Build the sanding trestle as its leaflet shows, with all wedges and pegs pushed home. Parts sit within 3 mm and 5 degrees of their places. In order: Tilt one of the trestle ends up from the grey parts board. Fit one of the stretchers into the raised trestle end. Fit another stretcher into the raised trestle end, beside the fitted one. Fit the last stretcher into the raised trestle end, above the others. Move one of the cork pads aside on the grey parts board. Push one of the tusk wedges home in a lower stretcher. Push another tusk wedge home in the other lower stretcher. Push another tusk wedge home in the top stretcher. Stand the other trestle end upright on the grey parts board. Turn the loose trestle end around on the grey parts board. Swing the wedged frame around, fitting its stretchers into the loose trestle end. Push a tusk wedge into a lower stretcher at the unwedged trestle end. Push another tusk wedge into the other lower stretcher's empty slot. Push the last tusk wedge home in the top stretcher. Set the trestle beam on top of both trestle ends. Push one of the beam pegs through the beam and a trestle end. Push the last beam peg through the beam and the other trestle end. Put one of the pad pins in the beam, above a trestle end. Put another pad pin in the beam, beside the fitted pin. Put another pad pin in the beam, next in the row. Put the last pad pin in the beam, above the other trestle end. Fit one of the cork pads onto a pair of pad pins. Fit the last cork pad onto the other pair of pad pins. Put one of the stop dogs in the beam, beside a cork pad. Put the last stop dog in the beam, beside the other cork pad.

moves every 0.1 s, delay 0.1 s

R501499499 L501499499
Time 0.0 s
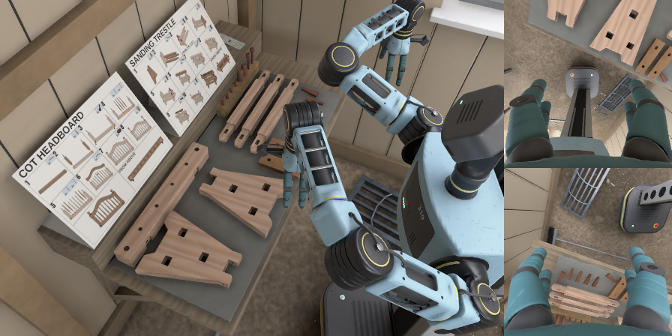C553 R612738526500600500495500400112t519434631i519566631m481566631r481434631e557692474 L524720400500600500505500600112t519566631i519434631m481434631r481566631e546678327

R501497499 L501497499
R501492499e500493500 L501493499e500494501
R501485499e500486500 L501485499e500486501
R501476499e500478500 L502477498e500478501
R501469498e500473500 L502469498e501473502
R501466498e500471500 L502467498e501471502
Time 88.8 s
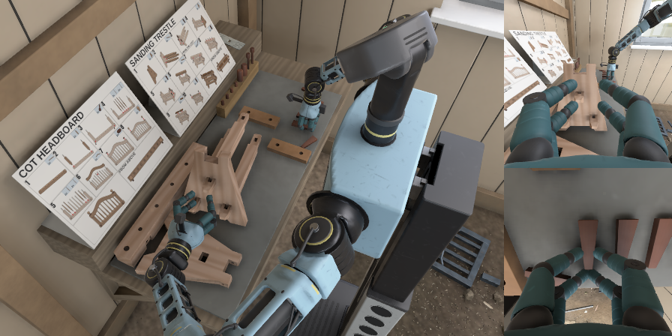C553 R549795516500600500543500590012t519487631i519515631m481506630r481495630e605686504 L466733394527509596596497473030t519523631i519477631m481477631r481523631e484689284

R475447472500492505500 L507487527501489478500
R468451463500489506500 L508486527502489477500
R464453459500488507500 L508486527502488476500
R462455458500487508500 L508486528502488476500
R461456458500487508500 L507486528502488476500
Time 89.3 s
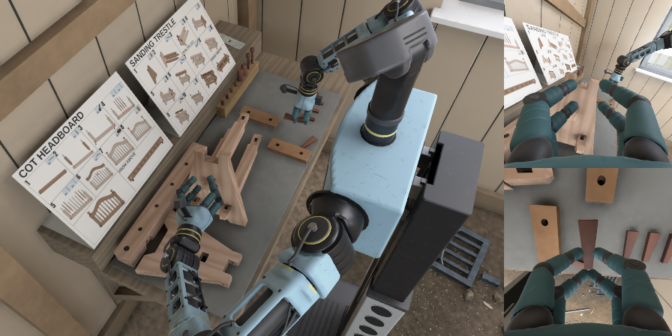C553 R539776505493600501532502595012t519487631i519515631m481506630r481495630e603674505 L468728405514501599594468487030t519523631i519477631m481477631r481523631e483692286

R461456457500487508500 L508486529502489476500
R461456457500487508500 L508486528502489476500
R461456458501487508500 L508486529501489476500
R461456459501487509500 L508486528501489477500
R466461463500489508500 L508488525501490479500
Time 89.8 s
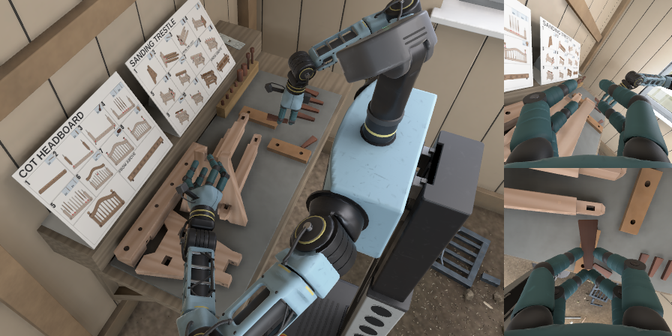C553 R525760490484599500517503599012t519487631i519515631m481506630r481495630e603678505 L470723415500496600582443498030t519523631i519477631m481477631r481523631e482698290

R470466468500490507500 L508489521501492482500e520547510
R474471472500492506500 L508489517502493484500e512534511
R473470471500491506500 L507488518503493484500e494511516
R469465466501490506500 L507487521503491482500
R464461462501488507500 L506488525501490479500
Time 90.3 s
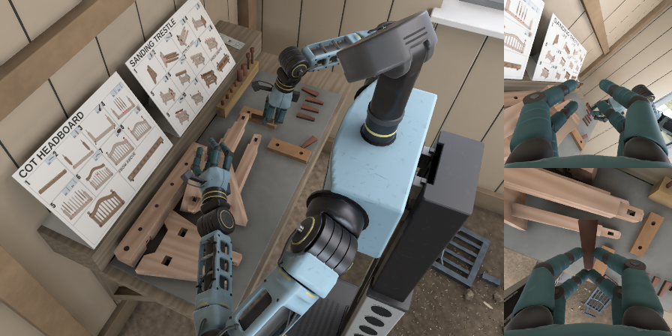C553 R511746476474597497502504600012t519487631i519515631m481506630r481495630e595700504 L472717425487495599563423505030t519523631i519477631m481477631r481523631e483711296

R461458460501488508500 L506489527500489477500
R460457458501487508500 L505492522499491481500
R461456457501487509500
R461455457501487509500 L503498505499497494500
R462456457500487509500e437494490 L502499501
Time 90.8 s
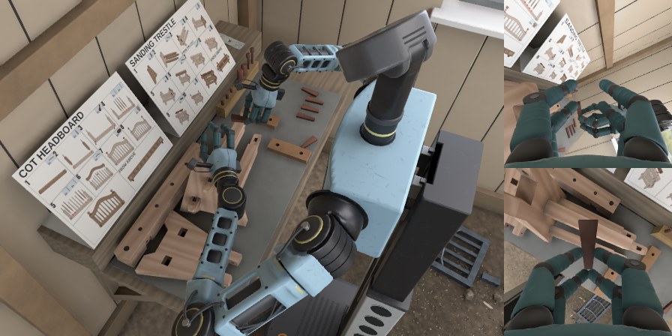C553 R496730461465594493485502599012t519487631i519515631m481506630r481495630e571711500 L473714434475499597542410510030t519523631i519477631m481477631r481523631e476709305

R469464465500490507500e449489492
R481477477
hold
R498495496
R501498499500499501500
